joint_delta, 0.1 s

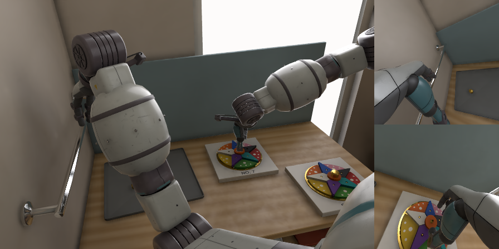R joints 94 66 -111 115 41 -85 120, 590 -436 87, 1 -3 -100, 51 -86 3, 43, tips 24 17 144, 24 105 148, 8 56 110. L joints 54 -10 -6 106 -10 -115 3, 723 70 361, 0 0 -100, -100 0 0, 119, tips 21 14 152, 30 -130 154, 6 -130 154. Torso joints 562. Base. Camera 104 377 723, 60 -63 -50, -74 -67 -5

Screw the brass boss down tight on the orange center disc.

R500500500500500500500569t499470509i508524506m501571545 Lt500500500i500500500m500500500 B500500500
